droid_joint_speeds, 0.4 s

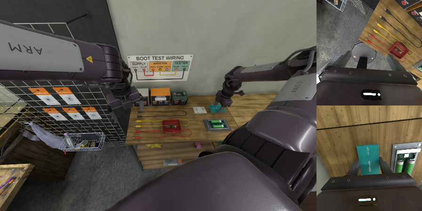R joints -24 110 -23 78 -45 26 28, 329 -659 36, 0 0 -100, -88 48 0, 56. L joints 146 -11 -133 95 -27 50 -156, 437 -78 237, 0 0 -100, 0 -100 0, 110. Torso joints 767. Base. Camera 123 -45 616, 57 -34 -75, -51 -86 0

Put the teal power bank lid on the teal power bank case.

[0.93, 0.37, -0.90, 0.74, 0.15, -0.09, 0.24, 0.61, 0.00, 0.00, 0.00, 0.00, 0.00, 0.01, 0.00, 0.00, -0.002, 0.000, 0.000, 0.000]
